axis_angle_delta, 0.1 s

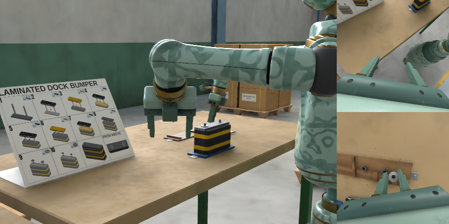R 583 -416 41, 20 16 -97, 7 -99 -15, 26. L 374 494 193, 23 -52 -82, -91 -41 -1, 72. Base. Camera -14 1343 403, 41 -89 -17, -91 -42 0

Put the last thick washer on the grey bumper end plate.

right position: -1.4 3.3 1.9; rotation: 0.17 -0.36 0.92 4.9; gripper: 0.0
left position: 0.0 0.0 0.0
base: 0.0 0.0 0.0
